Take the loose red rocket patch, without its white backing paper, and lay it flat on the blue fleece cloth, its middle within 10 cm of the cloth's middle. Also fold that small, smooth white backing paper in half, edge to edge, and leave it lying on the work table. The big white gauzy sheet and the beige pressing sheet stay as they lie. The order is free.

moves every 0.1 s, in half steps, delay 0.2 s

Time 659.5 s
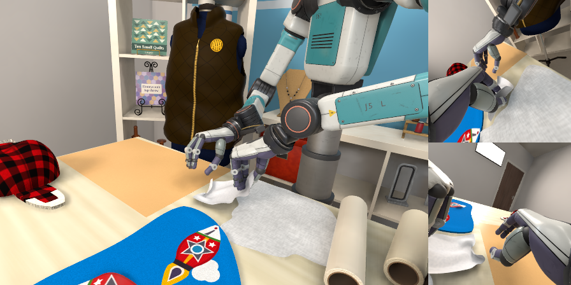C519 R500573403471584454414456473030t515525622i521570623m504570623r487570620l473572608e556537512 L526573382497600504576505435000t515457623i521446621m503450625r488452620l472450606e601491316

R539498512523496493500t500491500i500508500m500509500r500508500l500508499e494498502 L483500501493512494500
R543500510522494491500i500506500m500506500r500506500e497498499 L483500501493512494500
R549502508522494491500e500500496 L485502500493512494500
R551502509523496493500e505504491 L483504501493512494500
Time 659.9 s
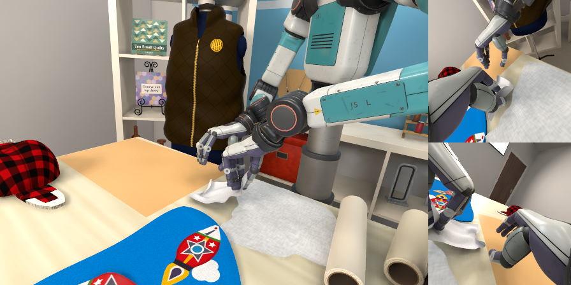C519 R508572407473591469412464468046t515517622i521578623m504579623r487579620l473580607e556537512 L522573381502600500568498427000t515457623i521446621m503449625r488452620l472450606e596493317

R556504510523496493500e508506488 L486502502496508495500
R559506508522494491500
R563510507524494490500
R565512506525496492500
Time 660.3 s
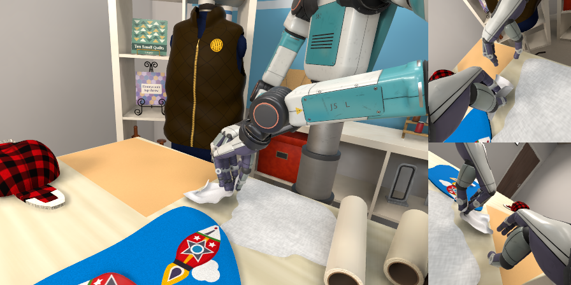C519 R520573410480597485412475460050t515515622i521580623m504580623r487581620l473581606e557538510 L519573381506600496563493422000t515457623i521446621m503449625r488452620l472450606e592496318

R546508503517496493500
R518504501
R503500501 L500500500
hold
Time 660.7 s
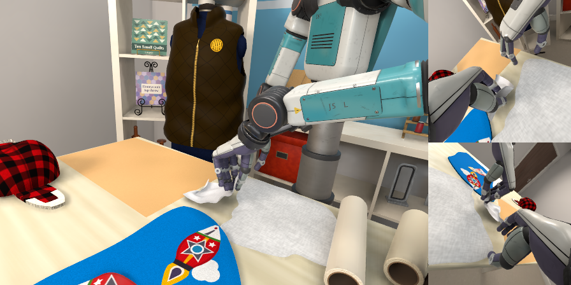C519 R531576412485599498412486454050t515515622i521580623m504580623r487581620l473581606e561540507 L520573381506600496563493422000t515457623i521446621m503449625r488452620l472450606e592496318

hold
Rt508504501i501506500m500502500
Rt535522498i502525495m500512501r500507500l499502500
Rt552544485i504541486m500534498r499522498l496510497
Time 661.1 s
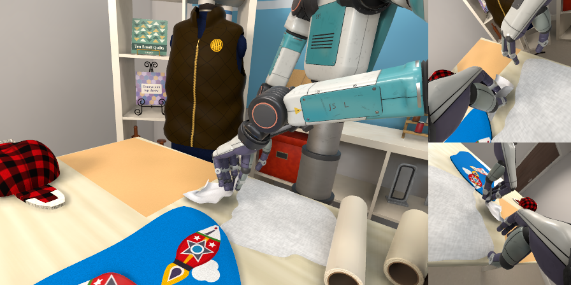C519 R532576412486599498412486454050t515515622i521580623m504580623r487581620l473581606e561540507 L520573381506600496563493422000t515457623i521446621m503449625r488452620l472450606e592496318

Rt546562467i505550473m500552487r496547485l492523490
Rt514568456i504534477m501555475r496549478l490532481
Rt487552464i502518485r497533481l492527479
Rt482528481i501506494r499514489l495515486
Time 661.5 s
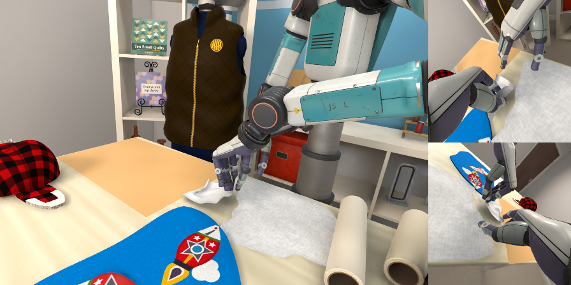C519 R532576412486599498412486454041t574575593i526632601m504631613r484623609l465603598e561540507 L520573381506600496563493422000t515457623i521446621m503449625r488452620l472450606e592496318

Rt492508495i500504495m500506493r499507492l498506493
R500500500t496503499r499506494
R492518506501496502500i500502497l500502497 L500500500497500499500
R480540510503488503500e479490522 L498502501
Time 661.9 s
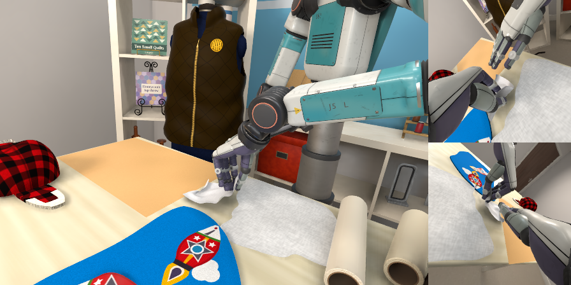C519 R532576412486599498412486454027t559602575i527640593m505649598r483640595l461619583e561540507 L520573381506600496563493422000t515457623i521446621m503449625r488452620l472450606e592496318

R477552512503482503500e472486522
R477550507503482503500r500501499 L499502503497500499500
R484546498503488501500r500500499 L499502503
R490542491r500499500 L499502503497500499500
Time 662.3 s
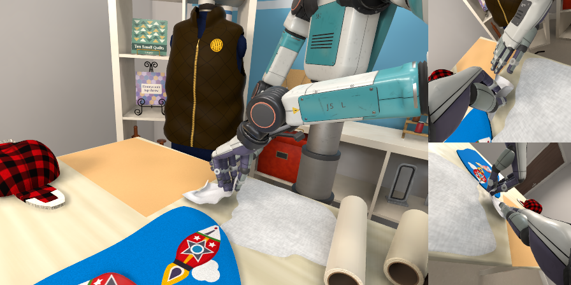C519 R527584413484599499418486445026t556604575i527641592m505650597r482642593l461620581e557538510 L519574381507600495563492423000t515457623i521446621m503449625r488452620l472450606e592496319

R494532492r500499500 L498502501
R498522496 L498502501497500499500
R500516500
R501512502r500500501
